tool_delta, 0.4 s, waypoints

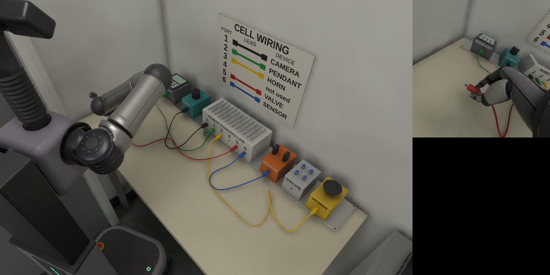R -359 817 916, -24 91 34, 82 0 58, 3, tips 13 27 104, 14 49 106, 6 38 53, -8 36 47. Base. Camera 905, 0 72 69, 100 1 0

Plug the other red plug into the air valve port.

R499500500500500500497t501511497i502489496m500500501r500499501 B500500392
